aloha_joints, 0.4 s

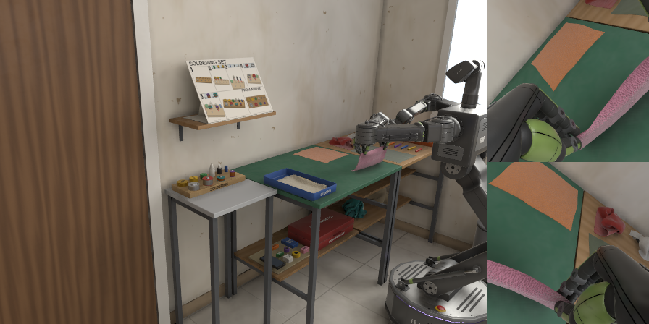R joints 95 27 -100 119 -125 90 -76, 449 -57 104, -1 -1 -100, 99 -16 -1, 0, tips 15 34 124, 21 47 125, 4 48 125, -12 47 121, -28 49 109. L joints 86 51 -87 126 54 -75 65, 452 138 118, 1 1 -100, -97 24 -1, 0, tips 15 -36 126, 21 -50 125, 4 -49 127, -13 -47 122, -28 -49 109. Torso joints 363. Base. Camera -625 1938 711, 71 -63 -31, -66 -75 0
[1.497, 0.891, -1.513, 2.203, 0.940, -1.303, 1.138, 0.00, 0.015, -0.036, 0.126, 0.021, -0.050, 0.125, 0.004, -0.049, 0.127, -0.013, -0.047, 0.122, -0.028, -0.049, 0.109, 1.665, 0.467, -1.741, 2.073, -2.184, 1.566, -1.329, 0.00, 0.015, 0.034, 0.124, 0.021, 0.047, 0.125, 0.004, 0.048, 0.125, -0.012, 0.047, 0.121, -0.028, 0.049, 0.109, 0.363, 0.000, 0.000, 0.000]

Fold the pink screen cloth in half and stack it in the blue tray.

[1.590, 0.863, -1.461, 2.187, 1.060, -1.380, 1.129, 0.00, 0.017, -0.059, 0.117, 0.020, -0.041, 0.122, 0.005, -0.042, 0.123, -0.013, -0.047, 0.122, -0.027, -0.050, 0.109, 1.732, 0.493, -1.687, 2.070, -2.105, 1.578, -1.399, 0.00, 0.017, 0.050, 0.119, 0.020, 0.038, 0.120, 0.004, 0.044, 0.123, -0.012, 0.047, 0.121, -0.028, 0.049, 0.109, 0.362, 0.000, 0.000, 0.000]
